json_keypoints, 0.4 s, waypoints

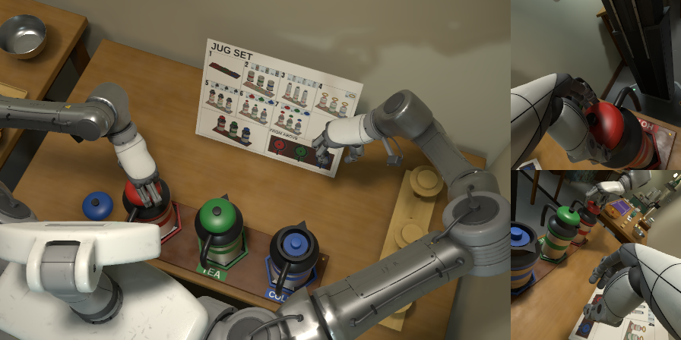R 595 -202 307, 0 0 -100, -25 97 0, 35, tips 14 25 134, 26 76 135, 7 76 135, -11 44 71. L 363 188 251, -2 1 -100, 51 86 0, 73, tips 11 -7 134, 26 -95 135, 7 -96 135, -11 -47 60. Base. Camera -18 -285 1528, 38 18 -91, 42 -91 0
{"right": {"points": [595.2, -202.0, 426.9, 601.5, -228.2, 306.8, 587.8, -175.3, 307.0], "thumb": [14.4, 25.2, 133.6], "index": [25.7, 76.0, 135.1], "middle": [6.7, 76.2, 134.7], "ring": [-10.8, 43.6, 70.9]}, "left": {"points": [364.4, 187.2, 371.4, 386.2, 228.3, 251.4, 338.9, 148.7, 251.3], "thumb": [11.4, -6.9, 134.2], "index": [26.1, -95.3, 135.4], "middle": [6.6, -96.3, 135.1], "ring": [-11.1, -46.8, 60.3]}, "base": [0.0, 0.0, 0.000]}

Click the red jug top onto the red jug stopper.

{"right": {"points": [596.5, -203.0, 426.9, 601.4, -228.1, 306.5, 587.9, -175.3, 307.3], "thumb": [14.7, 25.0, 133.7], "index": [25.7, 75.2, 135.2], "middle": [6.6, 75.9, 134.7], "ring": [-10.8, 43.7, 70.6]}, "left": {"points": [362.4, 188.6, 358.4, 381.7, 221.8, 238.2, 341.9, 154.9, 238.6], "thumb": [14.4, -52.0, 125.0], "index": [23.7, -71.6, 133.4], "middle": [6.4, -72.7, 131.0], "ring": [-11.1, -46.9, 60.3]}, "base": [-0.2, 0.7, 0.000]}
